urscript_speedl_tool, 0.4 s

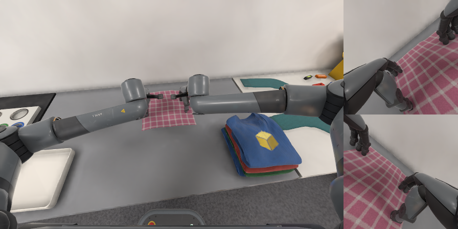R 64 496 485, 1 100 1, -14 -1 99, 63, tips 17 7 123, 27 87 125, 6 87 124, -16 87 121. L -125 496 470, 0 100 2, 13 2 -99, 81, tips 17 2 123, 28 -95 125, 6 -96 125, -17 -95 121. Base. Head 0 50. Camera 1292, 0 77 64, 100 0 0

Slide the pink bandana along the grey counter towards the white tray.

speedl(in_tool([0.000, 0.005, -0.049, 0.00, 0.00, 0.00]), a=5) # right
rq_move(90) # right
set_thumb([-0.001, -0.001, 0.003]) # right
set_index([0.000, -0.003, 0.000]) # right
set_middle([0.000, -0.003, 0.003]) # right
set_ring([0.000, -0.003, 0.000]) # right
speedl(in_tool([-0.001, -0.005, -0.050, 0.00, 0.00, 0.00]), a=5) # left
rq_move(54) # left
set_thumb([-0.001, -0.011, 0.001]) # left
set_index([0.000, 0.004, 0.000]) # left
set_middle([0.000, 0.006, 0.000]) # left
set_ring([0.000, 0.009, 0.000]) # left
set_base([0.000, 0.000, 0.000])
set_head([0.00, 0.00])
